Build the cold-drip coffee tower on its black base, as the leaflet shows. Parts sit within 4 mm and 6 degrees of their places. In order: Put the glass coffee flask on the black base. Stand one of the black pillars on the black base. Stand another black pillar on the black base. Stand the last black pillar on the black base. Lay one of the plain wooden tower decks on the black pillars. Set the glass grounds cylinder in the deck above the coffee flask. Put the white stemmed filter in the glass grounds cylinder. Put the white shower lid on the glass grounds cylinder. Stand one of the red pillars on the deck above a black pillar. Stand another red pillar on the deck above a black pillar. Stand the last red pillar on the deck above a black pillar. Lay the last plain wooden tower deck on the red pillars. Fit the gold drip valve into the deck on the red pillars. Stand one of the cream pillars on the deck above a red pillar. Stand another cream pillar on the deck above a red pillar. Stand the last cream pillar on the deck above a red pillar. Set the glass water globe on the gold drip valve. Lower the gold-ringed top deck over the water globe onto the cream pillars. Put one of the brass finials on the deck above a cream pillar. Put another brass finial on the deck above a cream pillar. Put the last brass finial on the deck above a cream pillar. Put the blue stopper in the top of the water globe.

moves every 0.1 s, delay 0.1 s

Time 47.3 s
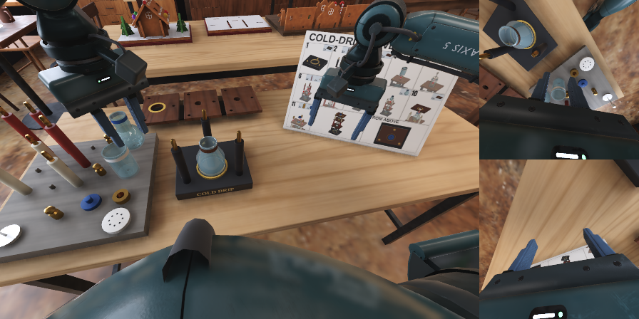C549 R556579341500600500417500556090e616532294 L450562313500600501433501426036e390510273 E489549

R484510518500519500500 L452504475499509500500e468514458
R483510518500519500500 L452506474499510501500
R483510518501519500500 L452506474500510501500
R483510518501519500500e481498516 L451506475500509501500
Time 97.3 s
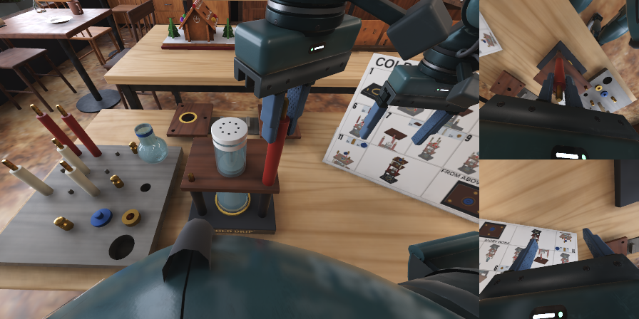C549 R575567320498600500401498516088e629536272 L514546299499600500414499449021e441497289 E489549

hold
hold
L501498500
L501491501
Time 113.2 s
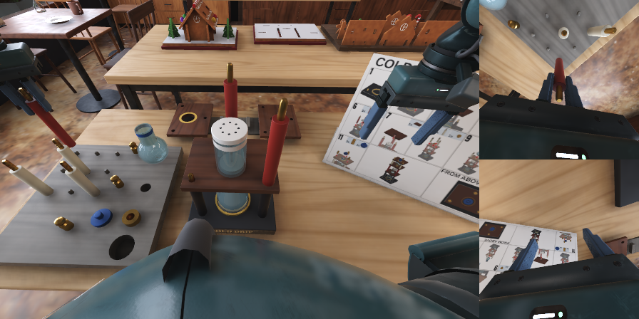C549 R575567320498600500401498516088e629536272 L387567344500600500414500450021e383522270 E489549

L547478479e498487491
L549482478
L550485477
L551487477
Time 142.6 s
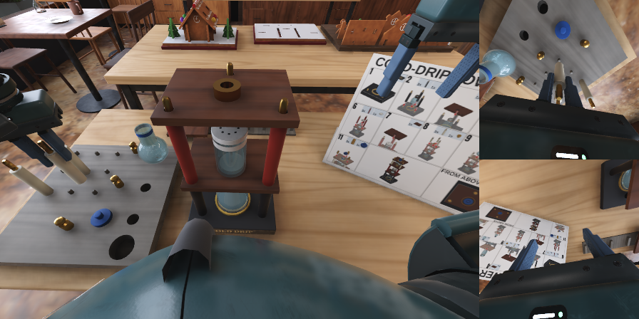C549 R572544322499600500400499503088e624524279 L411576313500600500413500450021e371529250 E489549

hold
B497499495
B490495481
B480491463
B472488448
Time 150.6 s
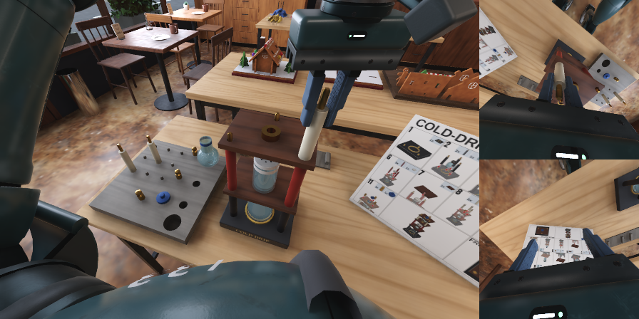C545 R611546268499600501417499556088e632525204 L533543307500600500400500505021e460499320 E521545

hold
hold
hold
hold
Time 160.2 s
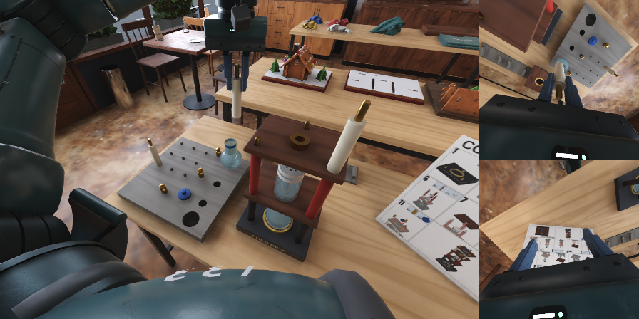C545 R614546258499600501423499564088e629526192 L502549354500600500401500514021e434514330 E527545

L542477478e537483498
L543478478e539484496
L544481477e540485493
L542486478e539488492
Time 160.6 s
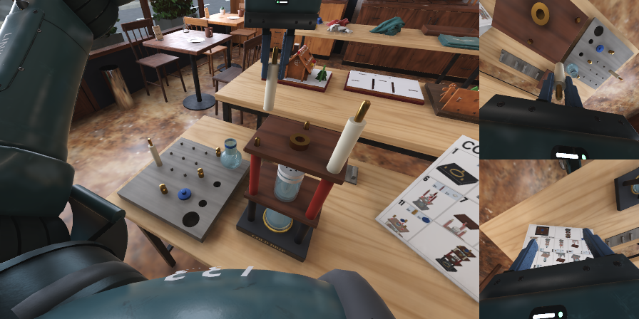C545 R614546258499600501423499564088e629526192 L520538344500600500401500514021e450507329 E527545

L535493482e532493493
L526498487e522496495
L513500493500500499500
L504500498
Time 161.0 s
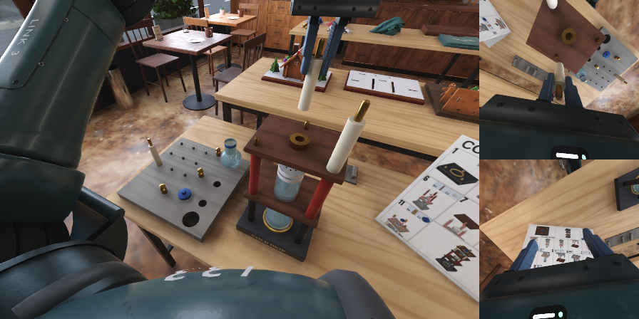C545 R614546258499600501423499564088e629526192 L535535336500600500401500514021e464503326 E527545

L500500500
hold
hold
L501503494
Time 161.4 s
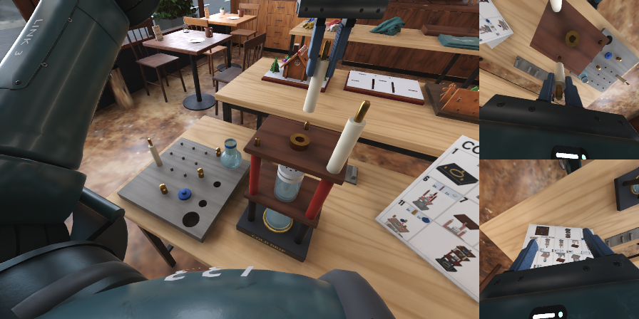C545 R614546258499600501423499564088e629526192 L536535335500600500401500514021e465503326 E527545

L501507489
L501510492
L500512497
L500513500
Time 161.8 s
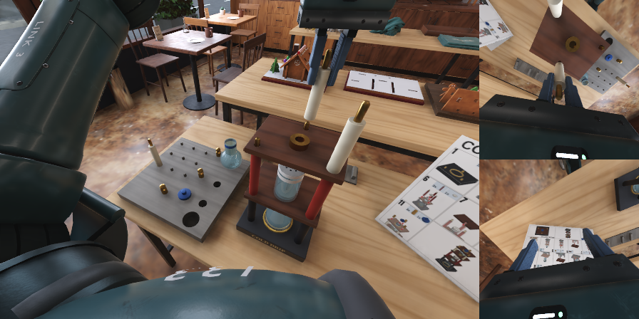C545 R614546258499600501423499564088e629526192 L537538333500600500401500514021e465504327 E527545

L500513500
L500512500
L500512500
L500508500
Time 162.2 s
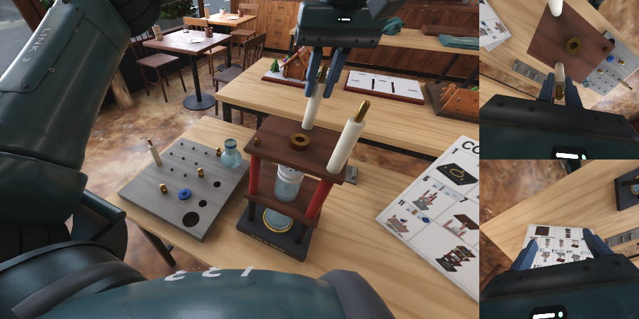C545 R614546258499600501423499564088e629526192 L537543332500600500401500514021e464506328 E527545

hold
L501503500
hold
L500500500
hold
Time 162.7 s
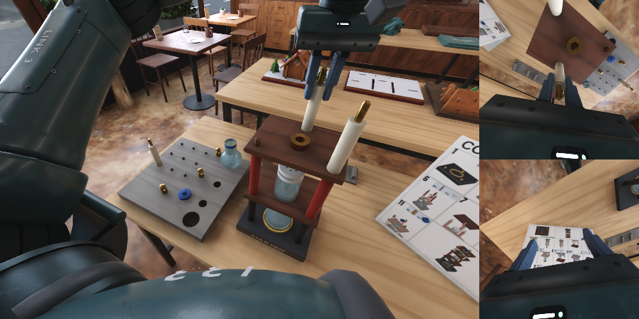C545 R614546258499600501423499564088e629526192 L537544333500600500401500514021e464507328 E527545

hold
hold
L500500500500500500515
hold
hold
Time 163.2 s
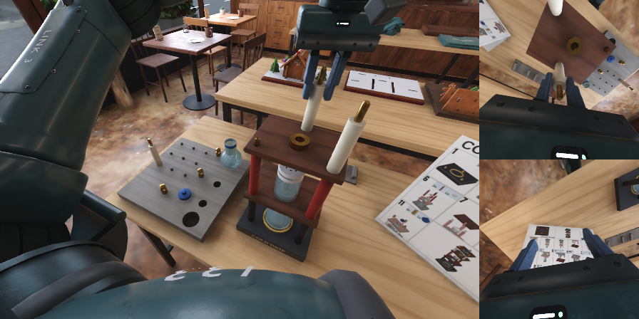C545 R614546258499600501423499564088e629526192 L536544333500600500401500514032e464507328 E527545

hold
hold
L500494500
L501485500
L501476500
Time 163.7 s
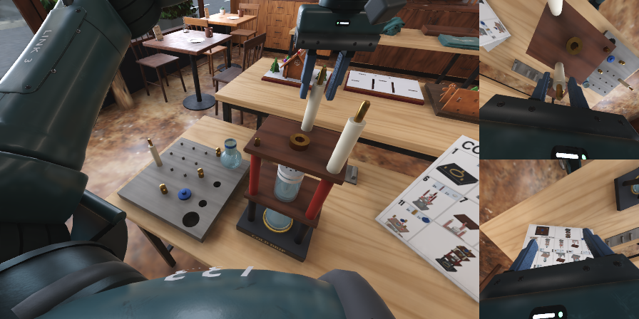C545 R614546258499600501423499564088e629526192 L536543333500600500401500514036e464506328 E527545

L500471500e504484490
L496468501e501477487
L492468503500500500506e497477486
L479480508e484487494
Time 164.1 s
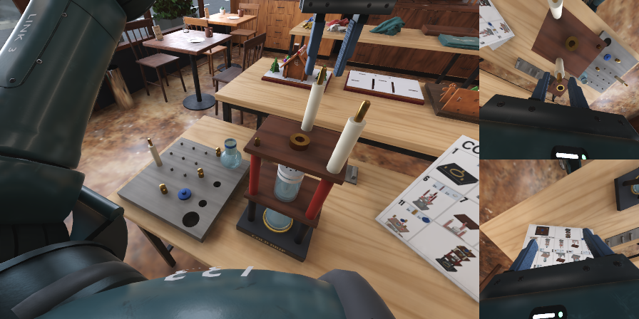C545 R614546258499600501423499564088e629526192 L536531333500600500401500514036e465500324 E527545

L465496514e468496501
L455511518e456501504
L453520518e452507505
L454526517e453515506
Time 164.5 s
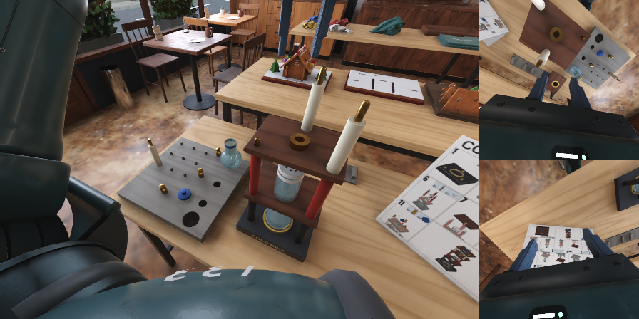C545 R614546258499600501423499564088e629526192 L523528338501600500401501514042e453497323 E527545

L454529518e456519505
L455530518e458521502
L456530517
L456531516
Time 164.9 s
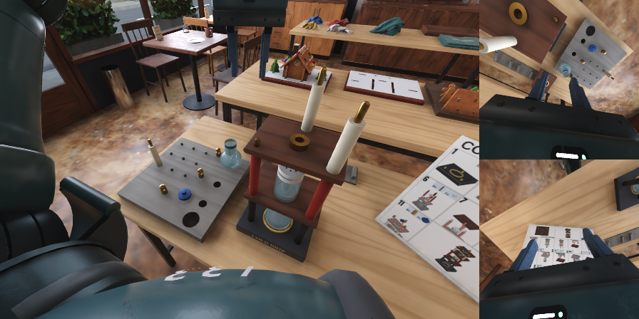C545 R614546258499600501423499564088e629526192 L503540346501600500401501514042e433504325 E527545

L456531517
L457531517
L457532517
L458533516e470519488
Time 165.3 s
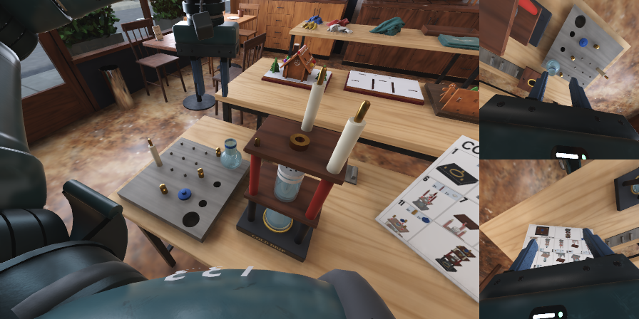C545 R614546258499600501423499564088e629526192 L485554353501600500401501514042e417515324 E527545

L457533516
L458532516
L458533516500500501500
L458533517
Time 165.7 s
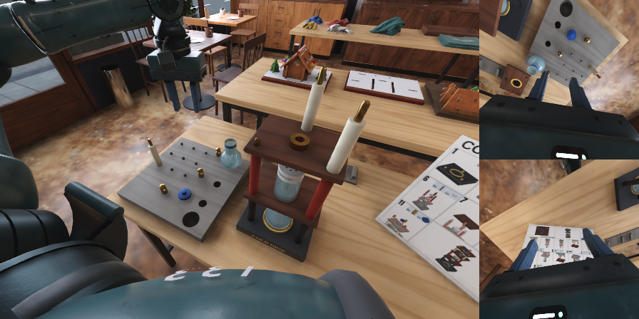C545 R614546258499600501423499564088e629526192 L467568360501600500401501514042e405524318 E527545

L458533517
L458534516
L457534516
L458533517
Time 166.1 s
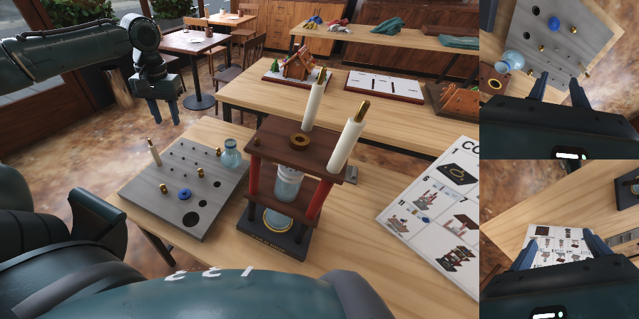C545 R614546258499600501423499564088e629526192 L449582367501600500401501514042e397532313 E527545

L458531516
L464526514
L472519511
L484510506
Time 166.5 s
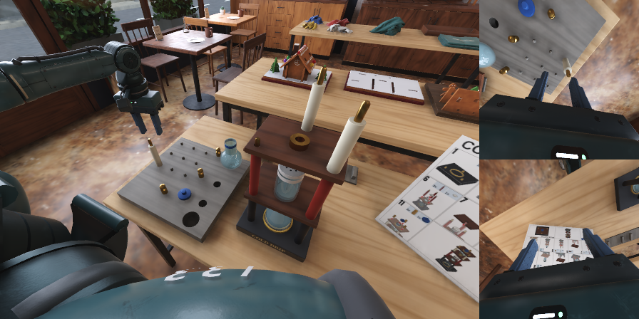C545 R614546258499600501423499564088e629526192 L431595374501600500401501514042e393537309 E527545

hold
hold
hold
hold
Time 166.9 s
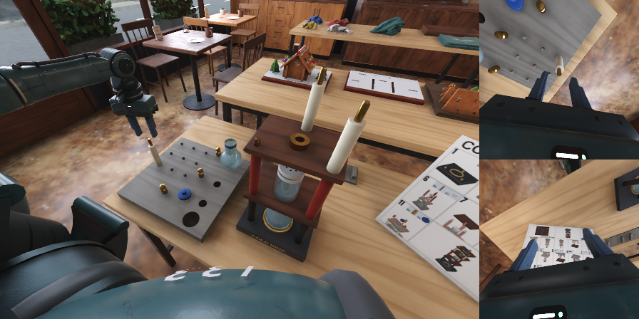C545 R614546258499600501423499564088e629526192 L427598375500600500401500514042e392538309 E527545

L500511500500501500500
L500523500
L500531500
L500533500
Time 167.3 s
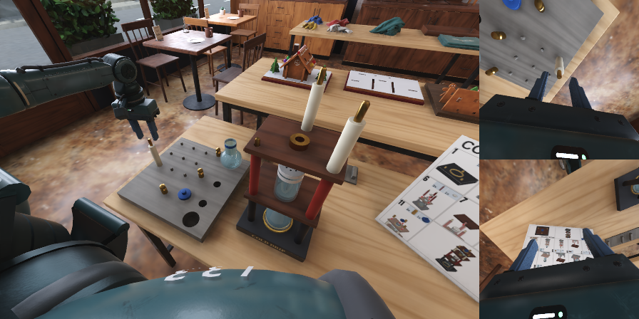C545 R614546258499600501423499564088e629526192 L427603375500600500401500514042e393538309 E527545

L500528499
L500520499
L500510500
hold
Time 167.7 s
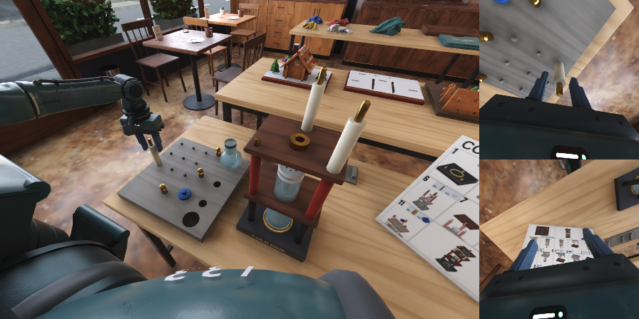C545 R614546258499600501423499564088e629526192 L427614375500600500401500514042e394540311 E527545

hold
L500500500500500500475
hold
hold
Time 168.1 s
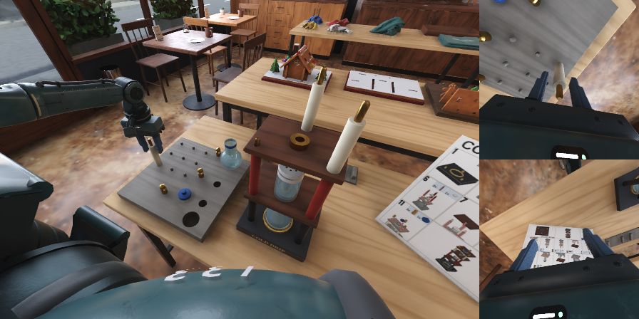C545 R614546258499600501423499564088e629526192 L427615375500600500401500514040e394540311 E527545

hold
hold
hold
L500498500
L500488500
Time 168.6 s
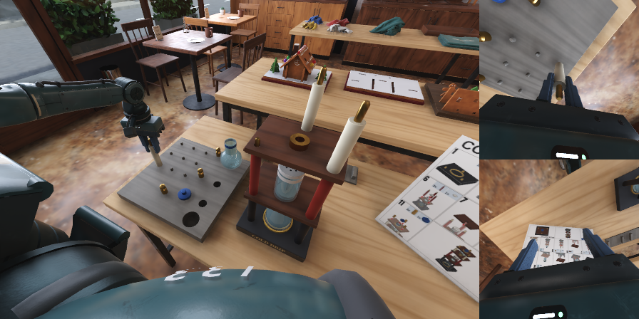C545 R614546258499600501423499564088e629526192 L427615375500600500401500514021e394540311 E527545

L502476500e499493496
L509464495
L516456490
L523455485
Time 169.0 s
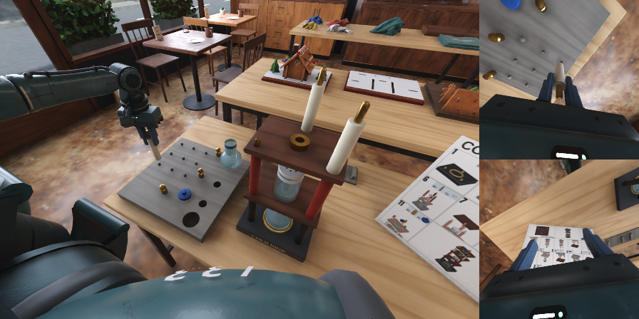C545 R614546258499600501423499564088e629526192 L430604374500600501401500514021e393538309 E527545

L530457481
L534460479
L536462478
L537465477
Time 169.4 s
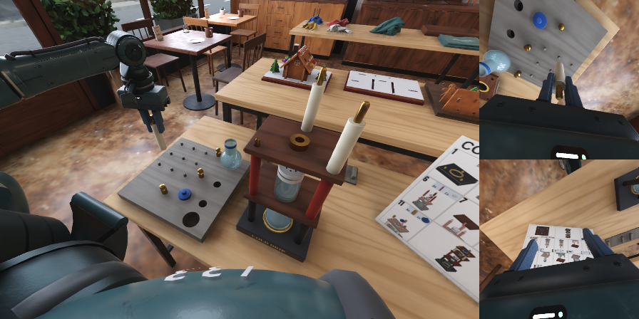C545 R614546258499600501423499564088e629526192 L442586366500600501401500514021e393536309 E527545

L538467477e510485509
L538467477
L539467476
L539469475
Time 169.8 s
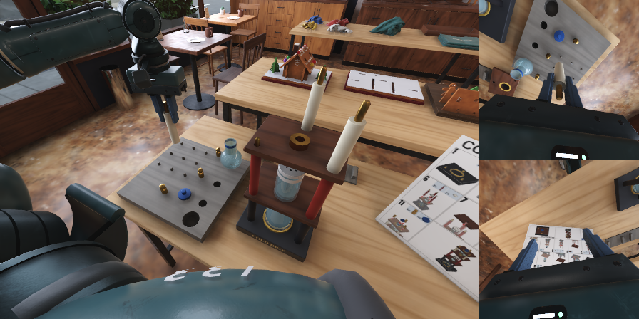C545 R614546258499600501423499564088e629526192 L458571356500600500401500515021e397530313 E527545

L540470475
L540471475500499499500
L540471475e525476512
L541472475e529473511
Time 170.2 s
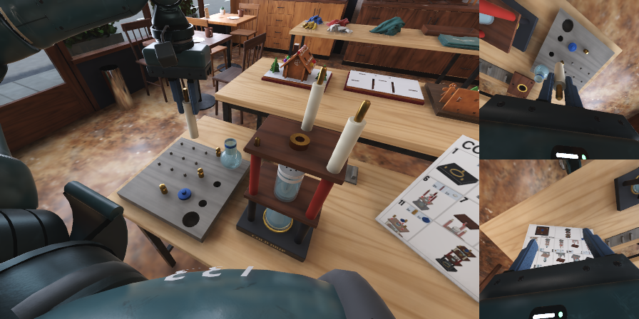C545 R614546258499600501423499564088e629526192 L475558345500600501401500514021e406522319 E527545

L542472475e532473510
L541473474e534475509
L541473474e536474506
L541473474e537474504
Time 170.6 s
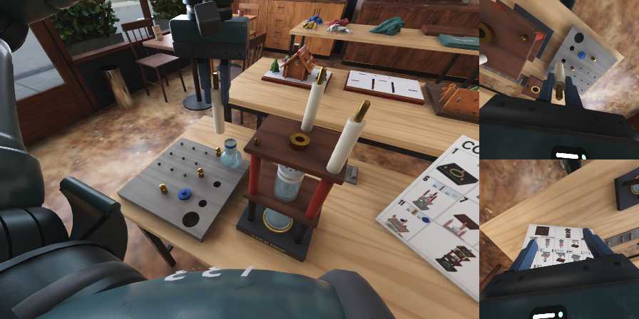C545 R614546258499600501423499564088e629526192 L493546333500600500401500514021e419511323 E527545

L540474475e538475501
L533480480
L524486485
L513492492
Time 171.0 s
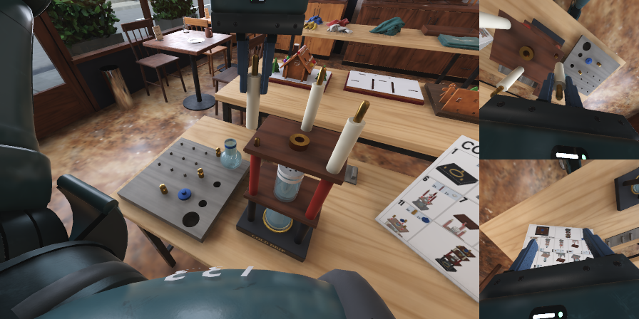C545 R614546258499600501423499564088e629526192 L508536324500600500401500514021e434501324 E527545

hold
hold
hold
hold
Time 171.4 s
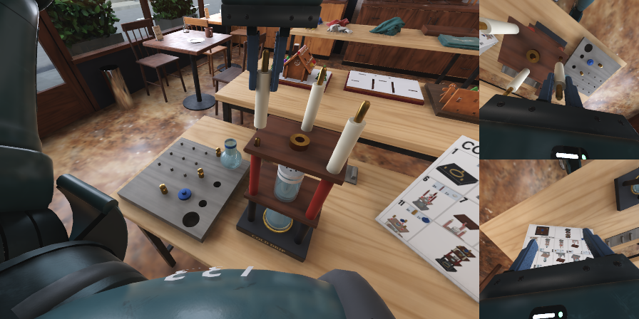C545 R614546258499600501423499564088e629526192 L511535322500600500401500514021e438499323 E527545

L498504495
L497507491
L498510493
L499512498
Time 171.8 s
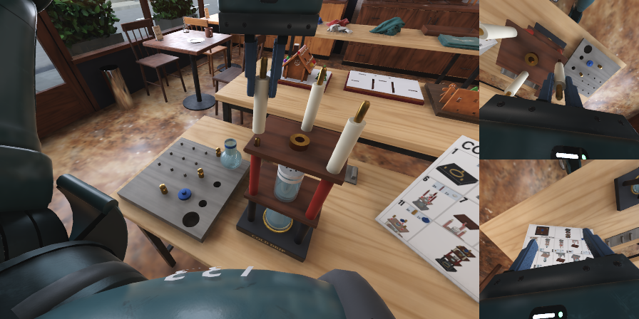C545 R614546258499600501423499564088e629526192 L510537320500600500401500514021e437499323 E527545

L500513500
L500513500
L500512500
L500512500
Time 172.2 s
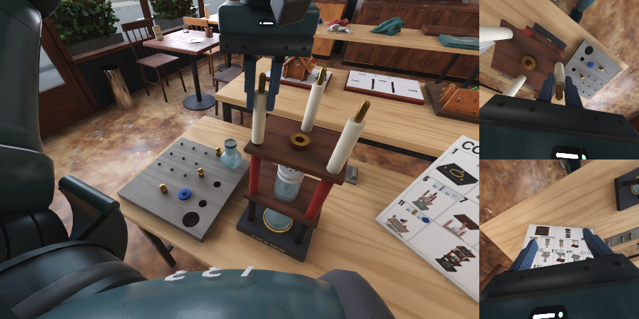C545 R614546258499600501423499564088e629526192 L510542320500600500401500514021e436501324 E527545

hold
L500502500
hold
hold
L500500500
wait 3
L500500500500500500515
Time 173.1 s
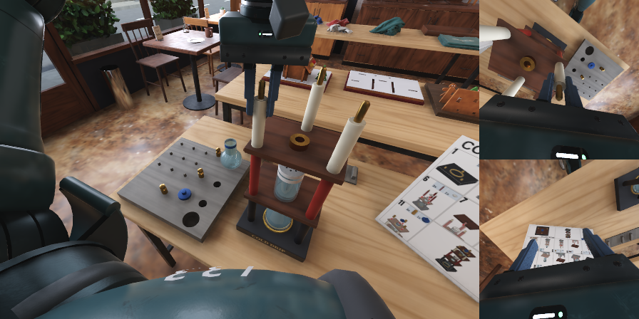C545 R614546258499600501423499564088e629526192 L510544320500600500401500514021e436502325 E527545

hold
hold
hold
L500497500
